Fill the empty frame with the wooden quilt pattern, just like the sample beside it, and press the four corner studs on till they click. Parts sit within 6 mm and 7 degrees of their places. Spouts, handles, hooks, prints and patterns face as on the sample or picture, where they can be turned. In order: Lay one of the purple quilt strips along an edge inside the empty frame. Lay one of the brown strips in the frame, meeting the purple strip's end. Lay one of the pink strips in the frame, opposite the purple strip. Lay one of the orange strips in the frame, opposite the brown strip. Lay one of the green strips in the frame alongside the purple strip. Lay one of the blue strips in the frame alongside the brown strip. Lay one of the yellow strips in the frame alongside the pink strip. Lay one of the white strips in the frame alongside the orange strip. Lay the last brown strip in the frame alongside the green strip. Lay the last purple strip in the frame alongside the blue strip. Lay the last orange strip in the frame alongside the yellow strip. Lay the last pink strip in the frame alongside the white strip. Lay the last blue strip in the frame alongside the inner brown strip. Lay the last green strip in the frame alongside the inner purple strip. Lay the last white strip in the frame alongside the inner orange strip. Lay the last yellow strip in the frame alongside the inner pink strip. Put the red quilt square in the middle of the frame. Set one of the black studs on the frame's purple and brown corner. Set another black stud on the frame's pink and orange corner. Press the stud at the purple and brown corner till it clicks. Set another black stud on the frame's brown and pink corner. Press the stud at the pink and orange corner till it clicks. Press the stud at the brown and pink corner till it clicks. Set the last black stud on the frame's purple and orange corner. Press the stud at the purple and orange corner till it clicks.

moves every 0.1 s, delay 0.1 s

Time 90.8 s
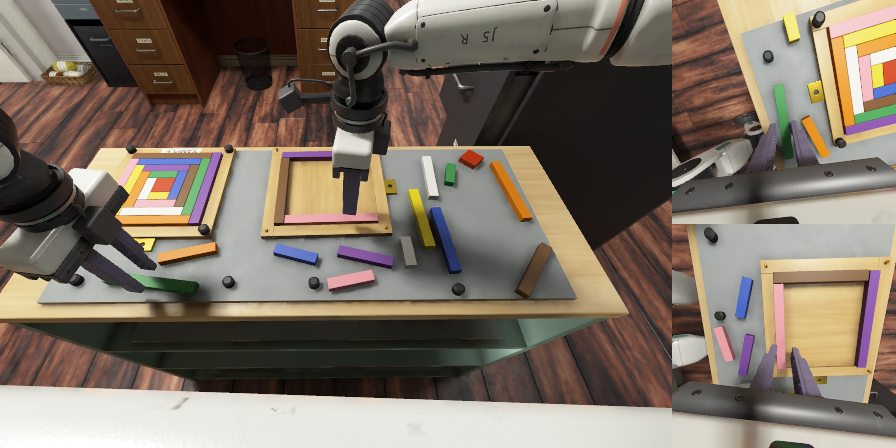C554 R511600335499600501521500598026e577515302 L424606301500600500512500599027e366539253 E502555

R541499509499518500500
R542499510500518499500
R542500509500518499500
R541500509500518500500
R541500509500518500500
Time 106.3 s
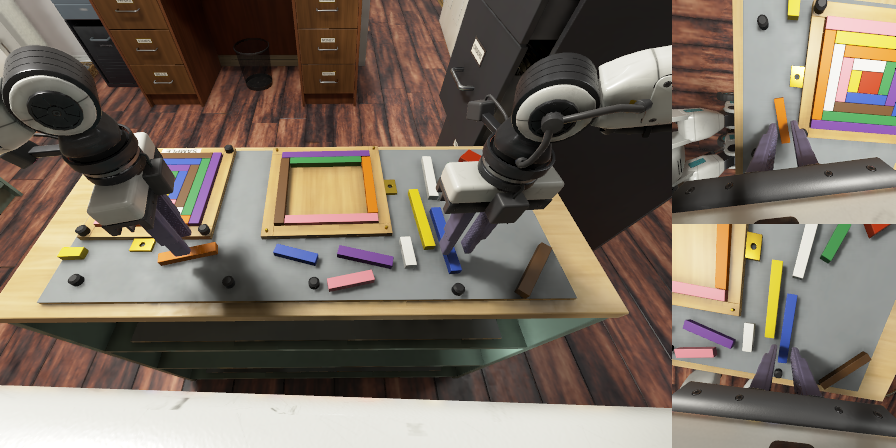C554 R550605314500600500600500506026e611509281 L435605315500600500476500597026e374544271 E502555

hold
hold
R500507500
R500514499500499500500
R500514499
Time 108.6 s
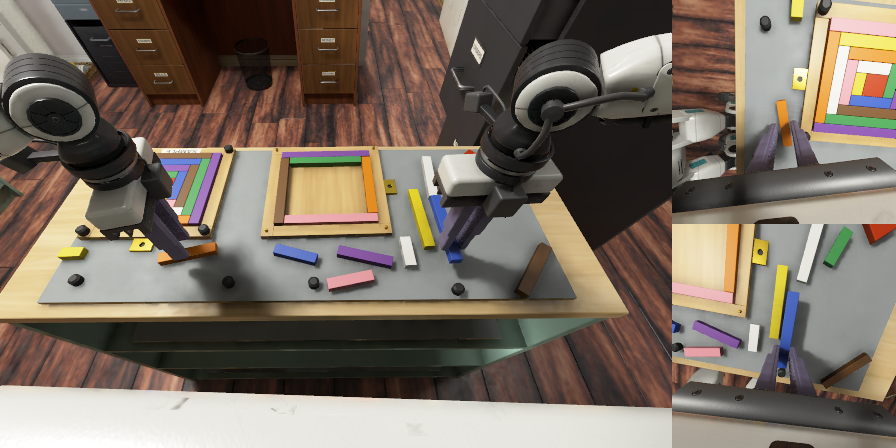C554 R546600316498600500600502506018e609508283 L435605315500600500475500597026e374544271 E502555

R454493518500500505500
R449496521500501505500
R447498521500501506500
R446500521500501506500
R446500522501501506500e461506519
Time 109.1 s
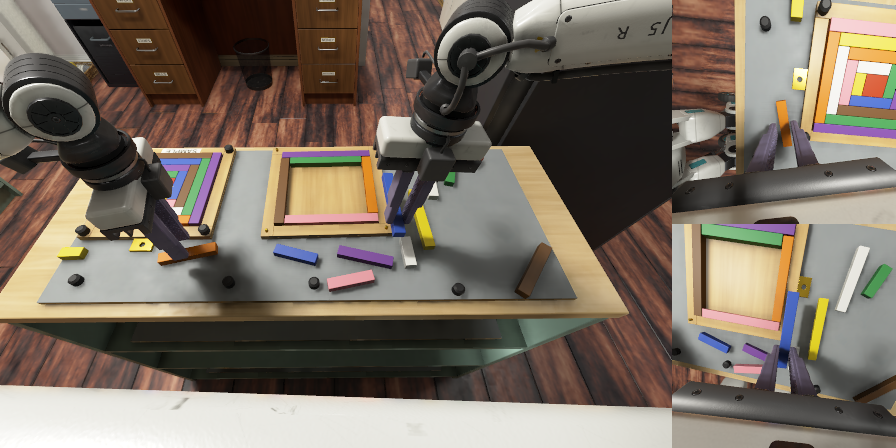C554 R520597326488599499599512505018e590510296 L435605315500600500475500597026e374544271 E502555

R447500522501501506500e461507516
R447501522501500506500e461511514
R448503522501500506500e459515513
R453506520500501506500e464515509
R460509517500501506500e469517507
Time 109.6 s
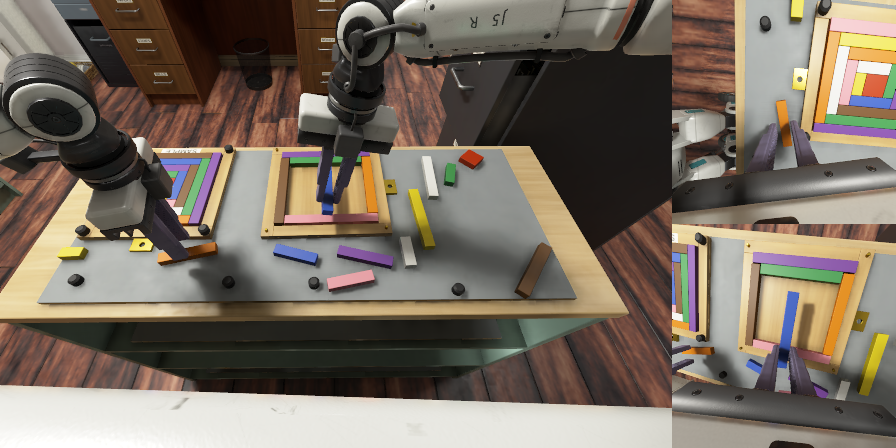C554 R491598337479598498598521504018e568516303 L435605315500600500475500597026e374544271 E502555

R470512513501501505500
R481513509501501504500
R492509505
hold
hold
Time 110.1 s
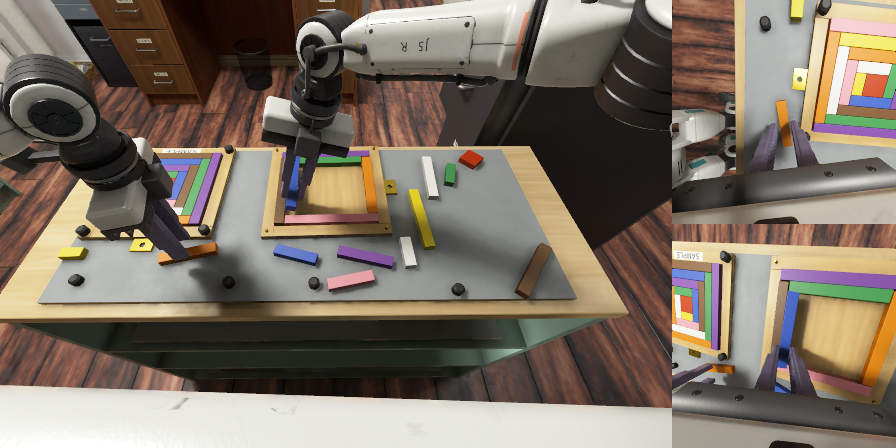C554 R479603342472596499596528503018e561522305 L435605315500600500475500597026e374544271 E502555

hold
R501502499498500499500
R502504499497500497500
R500504500497500498500
R500503503499500499500
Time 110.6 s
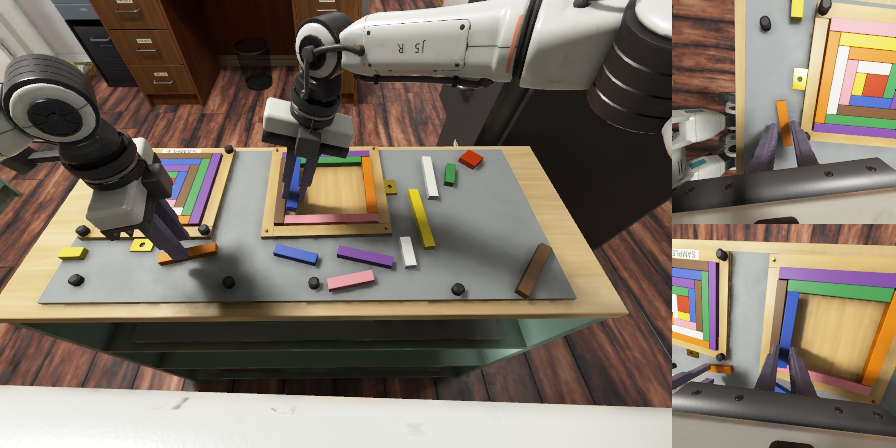C554 R480605342474597496597526502018e558524305 L435605315500600500475500597026e374544271 E502555

R499503503502500500500
R499505500504500500500
R500507499
R500509499501500500500
R500507499
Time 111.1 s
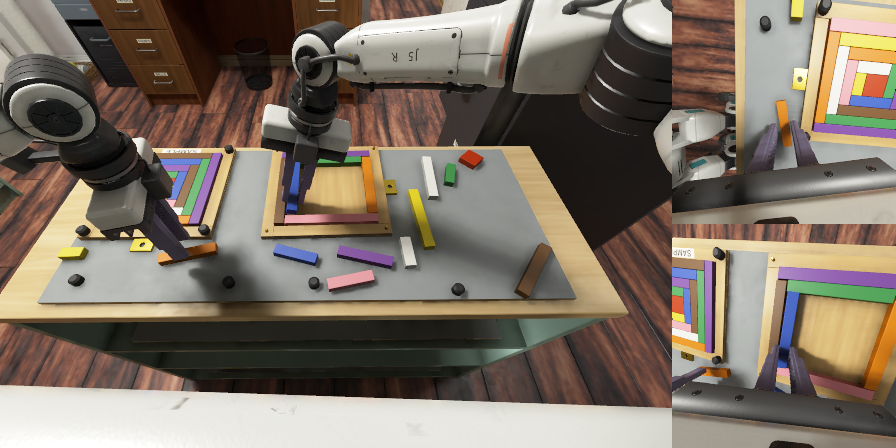C554 R479607342474597499597526503018e559524305 L435605315500600500475500597026e374544271 E502555

hold
hold
hold
R500500500500500500510
R500500500500500500508
hold
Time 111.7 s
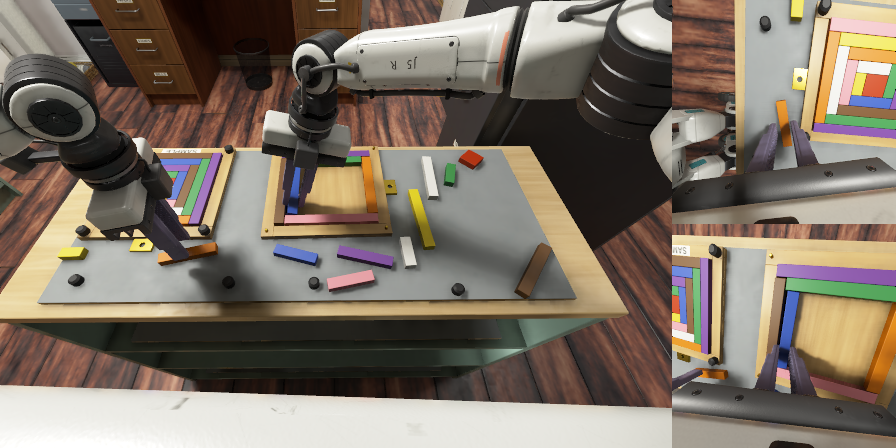C554 R479609342475597499597525503018e559524305 L435605315500600500475500597026e374544271 E502555

hold
hold
R496500500
R493500500
R494500499
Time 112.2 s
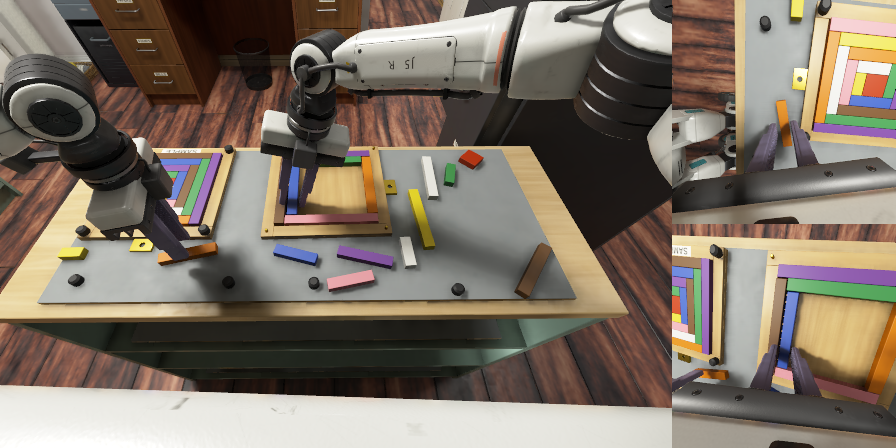C554 R478609342475597499597525503026e557525305 L435605315500600500475500597026e374544271 E502555

hold
hold
R502499501
R503498501
R502497500
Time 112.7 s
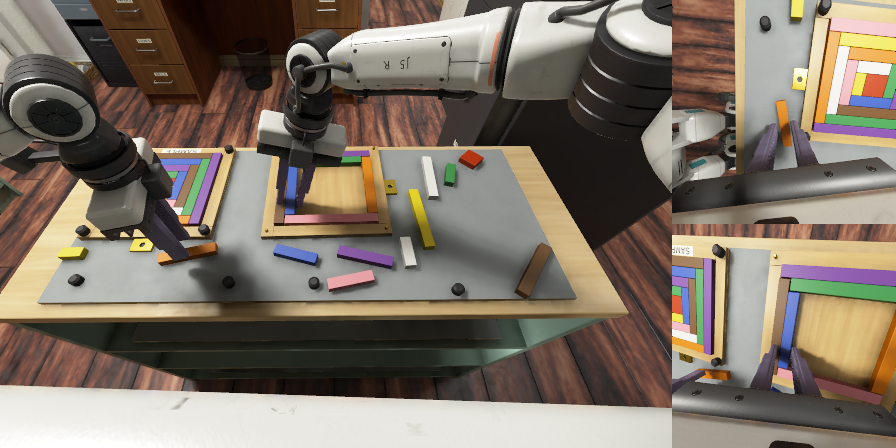C554 R478608342475597499597525503026e557524305 L435605315500600500475500597026e374544271 E502555

R502494499
R507488499500500499500
R516484499500499498500
R528485497500499496500
R538489495500499495500
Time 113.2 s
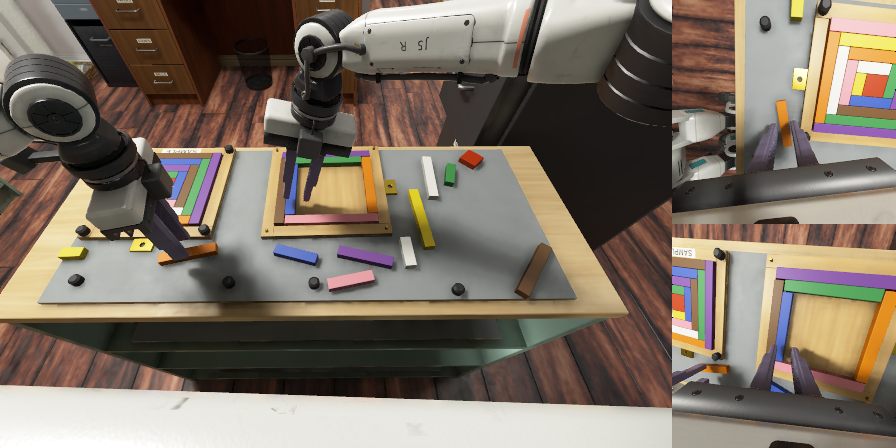C554 R485602341478597499597522504026e563519304 L435605315500600500475500597026e374544271 E502555

R548494494500499494500
R554497494500499494500
R556499493500499494500
R556500493500499494500
R556501493500499494500
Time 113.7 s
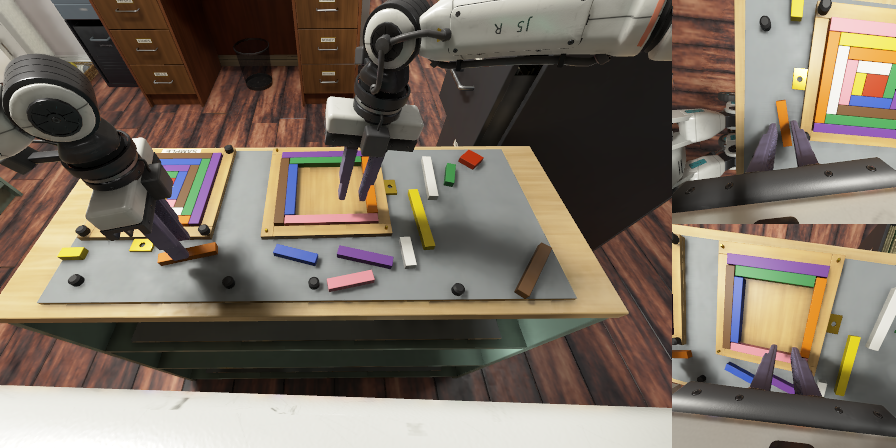C554 R513600338488599500599512505026e583514299 L435605315500600500475500597026e374544271 E502555

R555503493500499494500e532492485
R550505494500499494500
R543507495499499494500
R532510496499500495500
R520511497500500496500
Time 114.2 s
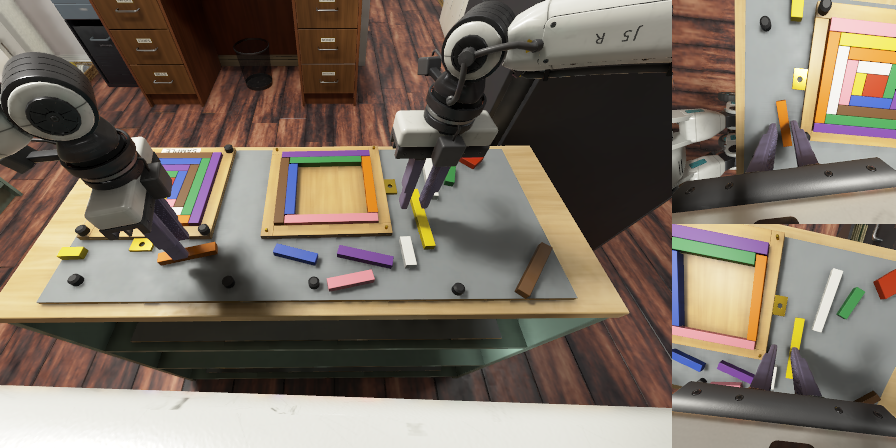C554 R538603335497600500600503507026e597512293 L435605315500600500475500597026e374544271 E502555

R510507499
hold
hold
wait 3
R499500500
hold
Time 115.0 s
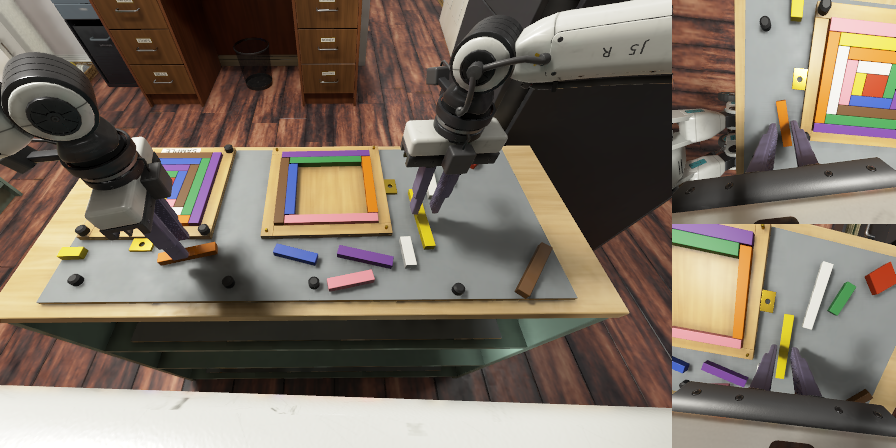C554 R541605335500600500600500507026e598512292 L435605315500600500475500597026e374544271 E502555

hold
hold
R500507500
R500514500
R501514500
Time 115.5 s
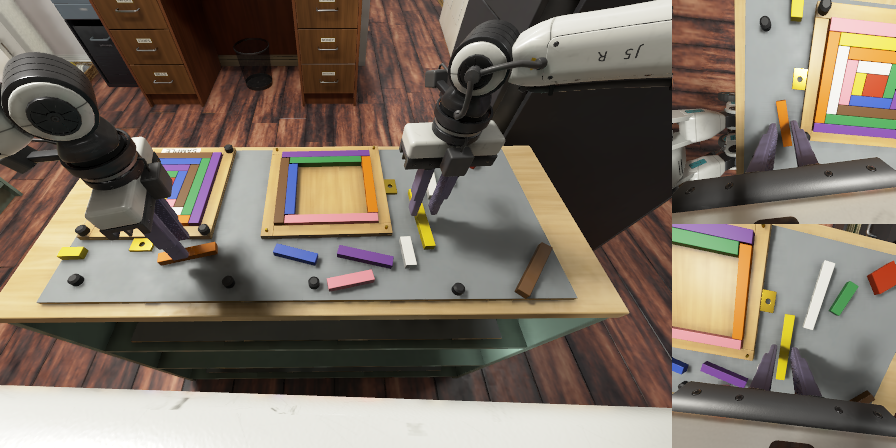C554 R541608335500600500600500507026e598514293 L435605315500600500475500597026e374544271 E502555

R501509500
R500505499
hold
R500500500
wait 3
R500500500500500500474
hold
hold
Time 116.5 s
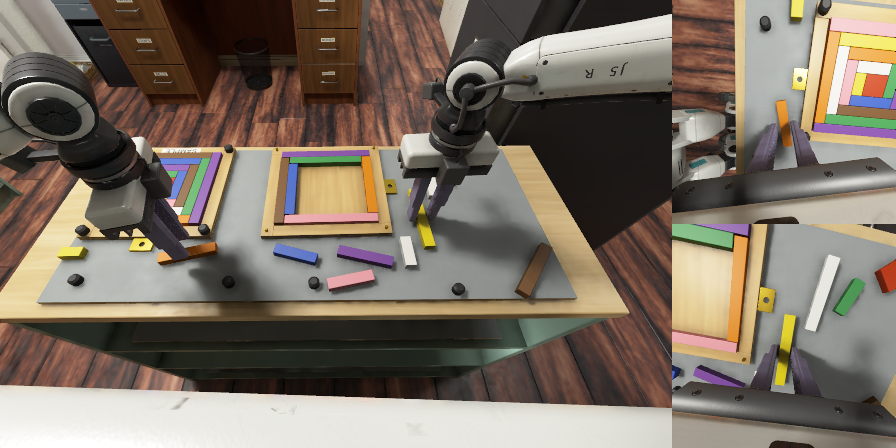C554 R541610335500600500600500507026e597515294 L435605315500600500475500597026e374544271 E502555

hold
hold
hold
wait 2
R500490500
R500480500
